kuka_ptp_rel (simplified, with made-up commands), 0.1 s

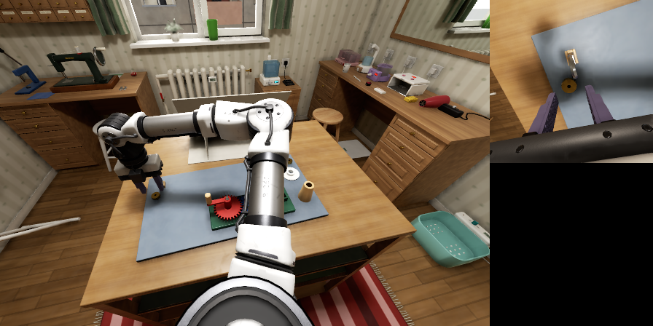R joints 15 107 -94 105 -75 83 77, 626 301 67, 0 -1 -100, 19 -98 1, 44. Torso joints 588. Base. Head 0 44. Camera 252 0 543, 72 0 -70, 0 -100 0

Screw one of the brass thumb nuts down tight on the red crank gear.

PTP_REL {A1 -0.07, A2 -0.05, A3 -0.11, A4 -0.06, A5 -0.08, A6 -0.11, A7 0.37}
